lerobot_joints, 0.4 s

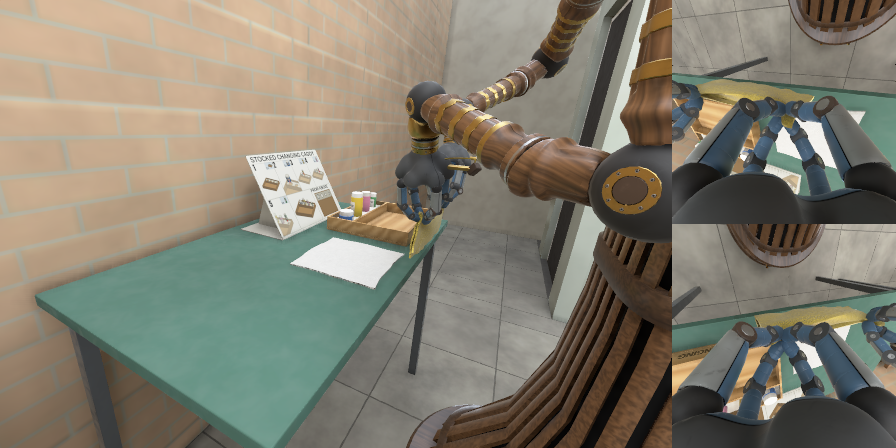R joints 87 73 -139 129 56 -51 9, 349 -258 161, 1 35 -94, 72 64 25, 2, tips 0 -13 178, 10 -1 175, -1 9 175, -15 5 177. L joints -44 -12 5 122 17 -97 -3, 354 -69 161, -1 -34 -94, -69 68 -24, 7, tips 0 15 177, 11 3 176, -1 -12 177, -13 -3 176. Torso joints 595. Base. Camera 181 715 378, 45 -84 -31, -87 -49 4
{"right_j1.pos": 87.1, "right_j2.pos": 72.8, "right_j3.pos": -138.6, "right_j4.pos": 128.5, "right_j5.pos": 55.6, "right_j6.pos": -50.6, "right_j7.pos": 8.9, "right_grip.pos": 1, "right_thumb_x.pos": 0.0, "right_thumb_y.pos": -13.0, "right_thumb_z.pos": 177.7, "right_index_x.pos": 9.5, "right_index_y.pos": -1.4, "right_index_z.pos": 174.9, "right_middle_x.pos": -1.1, "right_middle_y.pos": 8.6, "right_middle_z.pos": 175.2, "right_ring_x.pos": -14.6, "right_ring_y.pos": 4.5, "right_ring_z.pos": 176.8, "left_j1.pos": -43.7, "left_j2.pos": -12.4, "left_j3.pos": 4.9, "left_j4.pos": 122.1, "left_j5.pos": 16.6, "left_j6.pos": -97.1, "left_j7.pos": -3.3, "left_grip.pos": 3, "left_thumb_x.pos": 0.0, "left_thumb_y.pos": 14.8, "left_thumb_z.pos": 177.2, "left_index_x.pos": 11.0, "left_index_y.pos": 2.8, "left_index_z.pos": 176.2, "left_middle_x.pos": -1.2, "left_middle_y.pos": -11.5, "left_middle_z.pos": 177.1, "left_ring_x.pos": -13.0, "left_ring_y.pos": -3.3, "left_ring_z.pos": 176.1, "t1.pos": 595.1, "forward.pos": 0.0, "left.pos": 0.0, "turn_left.pos": 0.0}

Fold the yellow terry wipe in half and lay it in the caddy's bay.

{"right_j1.pos": 88.8, "right_j2.pos": 81.6, "right_j3.pos": -138.4, "right_j4.pos": 121.7, "right_j5.pos": 71.3, "right_j6.pos": -42.4, "right_j7.pos": -8.5, "right_grip.pos": 0, "right_thumb_x.pos": 0.0, "right_thumb_y.pos": -0.1, "right_thumb_z.pos": 169.8, "right_index_x.pos": -4.7, "right_index_y.pos": -0.1, "right_index_z.pos": 165.9, "right_middle_x.pos": 0.0, "right_middle_y.pos": -6.0, "right_middle_z.pos": 166.0, "right_ring_x.pos": 3.5, "right_ring_y.pos": 0.4, "right_ring_z.pos": 165.8, "left_j1.pos": -46.5, "left_j2.pos": -2.8, "left_j3.pos": -0.9, "left_j4.pos": 112.9, "left_j5.pos": 13.7, "left_j6.pos": -94.9, "left_j7.pos": 4.6, "left_grip.pos": 0, "left_thumb_x.pos": 0.0, "left_thumb_y.pos": 3.7, "left_thumb_z.pos": 170.7, "left_index_x.pos": -5.8, "left_index_y.pos": -0.3, "left_index_z.pos": 165.2, "left_middle_x.pos": -0.4, "left_middle_y.pos": 6.6, "left_middle_z.pos": 165.6, "left_ring_x.pos": 3.2, "left_ring_y.pos": -0.3, "left_ring_z.pos": 166.6, "t1.pos": 595.1, "forward.pos": 0.1, "left.pos": 0.1, "turn_left.pos": 0.0}
